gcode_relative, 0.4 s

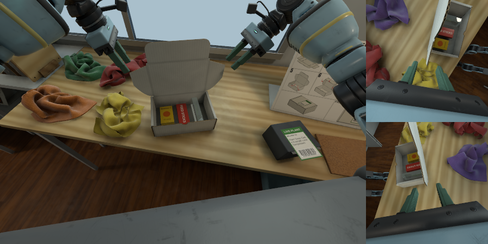R 651 -259 983, 0 63 -78, 100 1 0, 47. L 649 118 1008, 1 -31 -95, -100 0 -1, 47. Base. Camera 192 -10 1283, 58 -8 -81, -14 -99 0

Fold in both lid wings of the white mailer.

T1 G91 G1 X-9.6 Y23.0 Z-26.4 A0.0 B0.0 C0.0 S30.7
T2 G91 G1 X-5.7 Y-13.1 Z-40.6 A-0.5 B0.1 C-0.5 S27.9
